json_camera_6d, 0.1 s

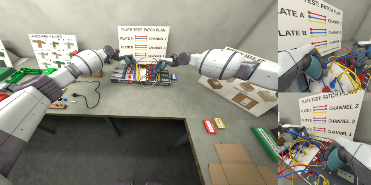R 138 -176 777, -58 61 55, -16 -74 65, 0, tips 21 46 153, 24 73 154, 9 56 79. L -37 -231 825, 61 68 41, -43 72 -55, 0, tips 21 -44 153, 24 -70 155, 9 -56 79. Base. Camera 1352, 0 -63 -78
{"right": {"position": [0.138, -0.176, 0.777], "rotation": [-0.802, -0.291, -0.521, -0.156, -0.741, 0.654], "gripper": 0.000, "thumb": [0.021, 0.046, 0.153], "index": [0.024, 0.073, 0.154], "middle": [0.009, 0.056, 0.079]}, "left": {"position": [-0.037, -0.231, 0.825], "rotation": [0.664, -0.160, -0.730, -0.428, 0.719, -0.547], "gripper": 0.000, "thumb": [0.021, -0.044, 0.153], "index": [0.024, -0.070, 0.155], "middle": [0.009, -0.056, 0.079]}, "base": [0.000, 0.000, 0.000]}

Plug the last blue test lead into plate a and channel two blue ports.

{"right": {"position": [0.139, -0.172, 0.782], "rotation": [-0.803, -0.292, -0.520, -0.156, -0.740, 0.655], "gripper": 0.000, "thumb": [0.023, 0.062, 0.148], "index": [0.027, 0.058, 0.149], "middle": [0.009, 0.056, 0.079]}, "left": {"position": [-0.036, -0.227, 0.830], "rotation": [0.665, -0.161, -0.729, -0.428, 0.718, -0.549], "gripper": 0.001, "thumb": [0.023, -0.060, 0.148], "index": [0.028, -0.055, 0.149], "middle": [0.009, -0.055, 0.080]}, "base": [0.000, 0.000, 0.000]}
